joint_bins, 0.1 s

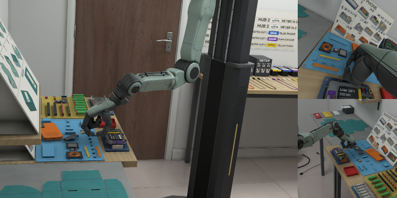R joints -12 3 90 -24 -62 52, 605 55 38, 7 9 -99, 84 -54 1, 0, tips 22 44 129, 24 68 131, 8 54 76, -13 51 68. Torso joints 777. Camera 1319 1510 705, -53 -80 -29, -85 53 9

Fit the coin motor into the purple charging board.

118 121 136 123 123 138 0 128 128 128 128 128 128 128 128 128 128 128 128 128
